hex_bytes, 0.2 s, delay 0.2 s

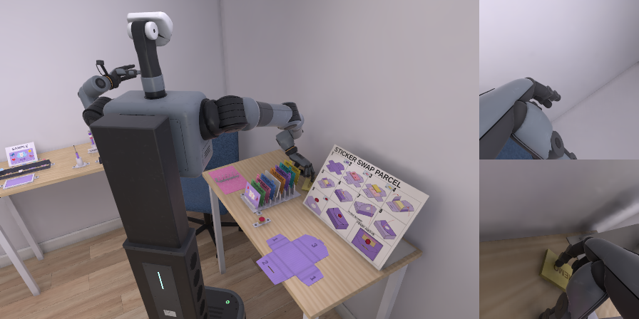R 277 830 1213, -4 98 -21, 82 -9 -56, 49, tips 17 2 124, 28 91 125, 6 44 75, -13 40 67. L -491 295 1358, 85 0 53, 53 -3 -85, 96, tips 17 13 122, 29 -106 123, 6 -107 125, -18 -107 121. Base. Camera 852, -2 50 86, 100 5 0

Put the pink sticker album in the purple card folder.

7F780D7BB8008008007CE8008008008008008008008008008008008008008008008008008000008008008008008008008008008008008008008038007FD
